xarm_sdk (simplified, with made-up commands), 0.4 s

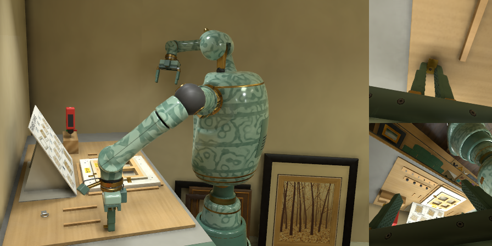R 450 -333 1245, 0 39 -92, -100 0 0, 110. L 204 652 904, 0 0 -100, 59 -81 0, 16. Base. Camera -301 1479 1450, 32 -92 -22, -94 -34 5
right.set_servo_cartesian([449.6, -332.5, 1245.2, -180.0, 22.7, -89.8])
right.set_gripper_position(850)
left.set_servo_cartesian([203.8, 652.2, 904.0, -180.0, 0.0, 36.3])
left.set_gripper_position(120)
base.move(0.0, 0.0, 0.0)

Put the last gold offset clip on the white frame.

right.set_servo_cartesian([449.7, -332.5, 1245.1, -180.0, 22.7, -89.8])
left.set_servo_cartesian([206.7, 641.5, 917.2, -180.0, 0.1, 36.3])
left.set_gripper_position(0)
